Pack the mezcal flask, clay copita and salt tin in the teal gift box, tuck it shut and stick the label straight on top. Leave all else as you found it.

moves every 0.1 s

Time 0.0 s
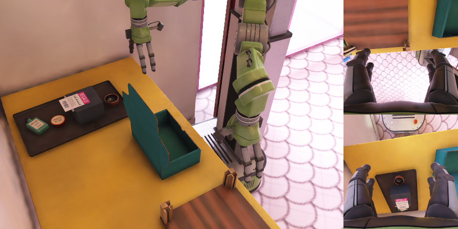C543 R475684518500600500540500408126t518426647i518574647m482574647r482426647e522637577 L551683397500600500460500592126t518574647i518426647m482426647r482574647e565635472

R501499501 L501499501
B500500504
B501500514
B502499528
B503499541
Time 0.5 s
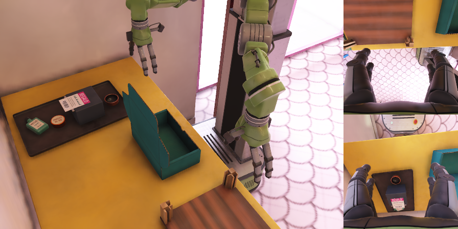C543 R477683513500600500545500411126t518426647i518574647m482574647r482426647e521637575 L559683397500600500455500589126t518574647i518426647m482426647r482574647e567635472

R500500501 B503499553
B504498563
B505498570
B505498576
B505499577
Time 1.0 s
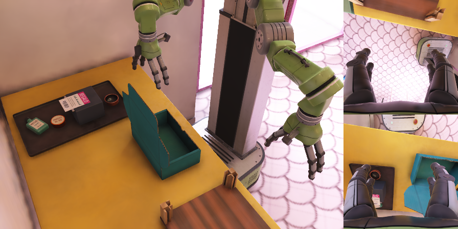C543 R486684491500600500566500425126t518426647i518574647m482574647r482426647e514637563 L594683399500600500434500575126t518574647i518426647m482426647r482574647e583635473

B505498576
B505498572
B504498567
B504499558
B503499547
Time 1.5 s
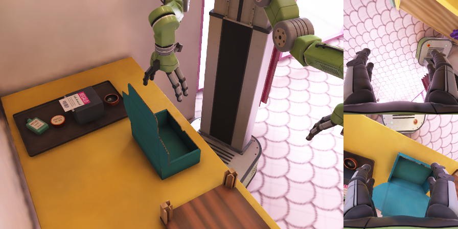C543 R499683473500600500582500442126t518426647i518574647m482574647r482426647e509637549 L626683409500600500418500558126t518574647i518426647m482426647r482574647e599635479

B502499533
L499499501 B501499520
hold
hold
hold
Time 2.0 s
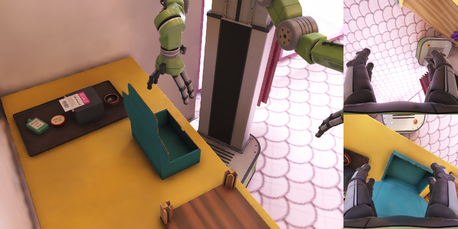C543 R503683470500600500585500447126t518426647i518574647m482574647r482426647e509637545 L633683412500600500415500553126t518574647i518426647m482426647r482574647e602635482

hold
hold
R487495507499504501500t500504500i500496500m500496500r500504500 L493493499498504502500t500495500i500505500m500505500r500495500
R472490514497508501500t500510500i500490500m500490500r500510500 L485487498495508504500t500490500i500510500m500510500r500490500
R460486520496512501500t500512500i500489500m500489500r500511500 L478481497493511505500t500488500i500512500m500512500r500488500
R454485523496514502500t500510500i500489500m500489500r500511500 L475478496492513506500t500490500i500511500m500511500r500489500
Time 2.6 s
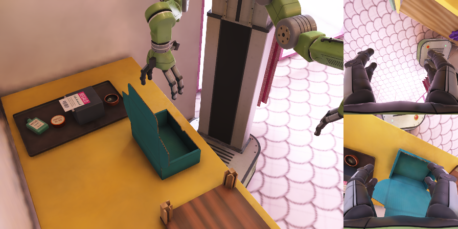C543 R493680474499600497579499438113t518436647i518564647m482564647r482436647e508636550 L627679411495600495421500561113t518564647i518436647m482436647r482564647e601634484

R451484524496515502500t500507500i500489500m500489500r500511500 L473477494491514507500t500493500i500511500m500511500r500489500
R450484522496515503500t500505500i500489500m500489500r500511500 L474478494491514507500t500495500i500511500m500511500r500489500
R450484519496516503500t500505500i500489500m500489500r500511500 L474478494491514507500t500495500i500510500m500510500r500490500
R449485517496516503500t500506500i500489500m500489500r500511500 L474478493491514507500t500494500i500504500m500504500r500496500
R448486513496516503500t500507500i500489500m500489500r500511500 L474478494491514507500t500493500i500503500m500503500r500497500
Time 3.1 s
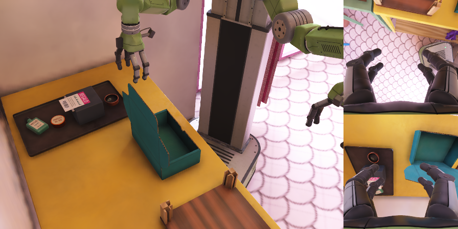C543 R467672484494599489559495419086t518446647i518548647m482548647r482452647e508636553 L613667407481596481439503579088t518554647i518450647m482450647r482550647e599632487

R448487510497517502500t500508500i500496500m500496500r500504500e487494487 L474478494491514507500t500501500i500506500m500506500r500494500
R449488505499518500500t500509500i500496500m500496500r500504500 L473478494492514507500t500491500i500521498m500521498r500479498e500499497
R449489501500519499500t500509500i500497500m500497500r500503500 L473477493491514507500t500498500i500501500m500501500r500499500e500499495
R450491497501520499500t500500499i500493499m500493499r500507499 L474479493491514507500t500497500i500495500m500495500r500505500
R450491494500520499500t500510498i500478496m500478496r500522496 L474478493491514507500
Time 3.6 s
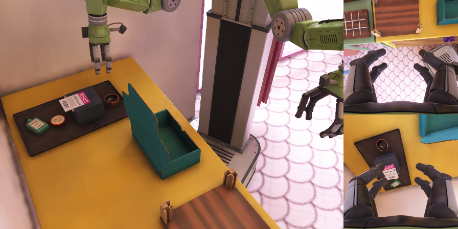C543 R440667486492599490529493405066t518457647i518540647m482540647r482460647e496632543 L598656402464589473460512591075t518548647i518457647m482457647r482543647e599630486

R450491492500519499500t500501500i500499500m500499500r500501500 L474478494492514507500
R451491491500519499500t500502501i500506501m500506501r500494501 L475479495492514507500
R451492490500520499500 L480483496493512506500
R450492490500520499500 L485487496494510504500
R451492490500519499500 L492492498490516499500
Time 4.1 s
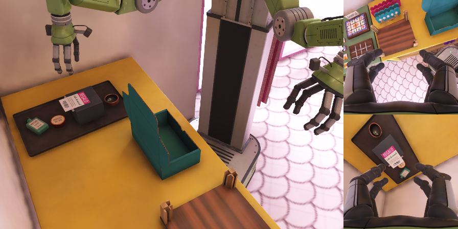C543 R414663481493600494494493400064t518460647i518540647m482540647r482460647e476626530 L586646399450582472480521596080t518548647i518453647m482453647r482547647e599628484

R451492490499519499500 L498497500485524494500
R451492490499519499500 L501499501479532489500
R451491490500520499500 L501500501475538487500
R451491490500520499500 L501500501474541486500
R452491490499519500500 L501500501473542485500
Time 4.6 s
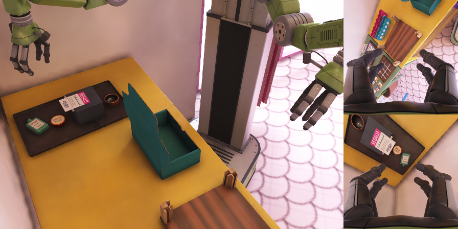C543 R388659475496600497460496409064t518460647i518540647m482540647r482460647e453613519 L585645399448581471541553575080t518548647i518453647m482453647r482547647e599632482

R461493492499515500500 L501499501473542485500
R471494494499512500500 L501499501474542486500
R485495496 L502499501474542486500
R496496498499502502500 L502500501473541486500
L501500501473541486500e500506496
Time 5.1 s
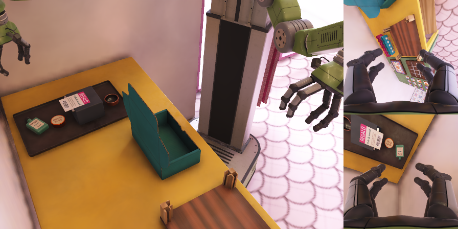C543 R375658473496600498444496417064t518460647i518540647m482540647r482460647e443600515 L585645399448580471585553495080t518548647i518453647m482453647r482547647e600636479

Re501502499 L501500501473542485500e500500499
L501499501473542485500
R501500501 L500499501473542485500
L500499501473541486500
L501500501474541486500
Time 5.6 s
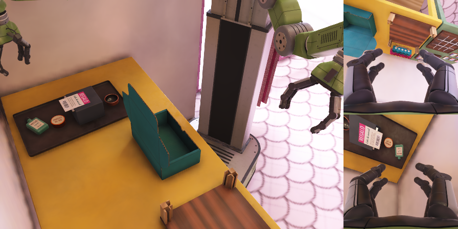C543 R375657472495600497444495417064t518460647i518540647m482540647r482460647e443601515 L585645399448580471559509420080t518548647i518453647m482453647r482547647e600639478

L502500501474541485500
L501499500473542485500
L501499501473542486500
L501499501474540486500
L501499501478533488500
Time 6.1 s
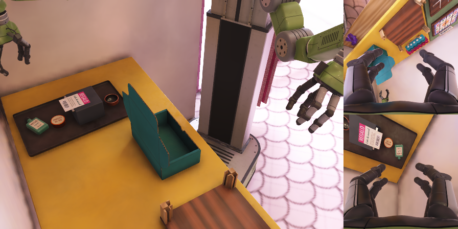C543 R375657472495600497444495417064t518460647i518540647m482540647r482460647e443601515 L585645399448581471485459410080t518548647i518453647m482453647r482547647e601642476

L500500501484525491500
L501500501491514496500
L501499501497505499500
hold
hold
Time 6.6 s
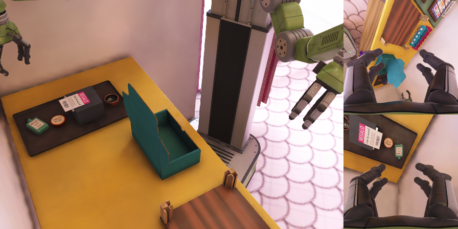C543 R375657472495600497444495417064t518460647i518540647m482540647r482460647e443601515 L585645399448581472461448424080t518548647i518453647m482453647r482547647e601642475

hold
hold
R502499502 L502499502
R503498502
hold
hold
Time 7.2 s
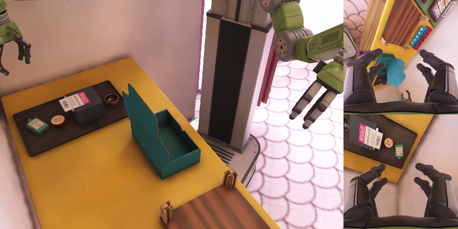C543 R375657473495600497444495417064t518460647i518540647m482540647r482460647e443601515 L586645399448581472461448424080t518548647i518453647m482453647r482547647e601642476

hold
R501501501 L501501501
R501504501e499503499 L501504501e499503500
R501510501e499509499 L501510501e499509500
R501515501e499514499 L501516501e499515499
R501520501e499517499 L500520501e500520499
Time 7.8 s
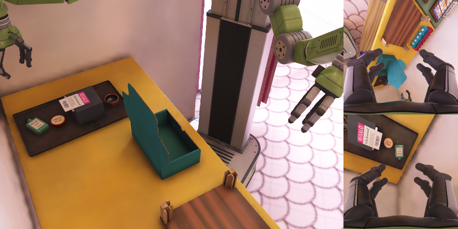C543 R375661473495600497444495417064t518460647i518540647m482540647r482460647e443605515 L586650399448581472461448424080t518548647i518453647m482453647r482547647e601645476

R501523501e500520500 L500523501e499523500
R502523501e500522500 L501523501e500523499
R501520501e499521499 L501521501e500522499
R501520501e499520499 L501521501e500522498
R501521501e499521499 L501522501e500523499
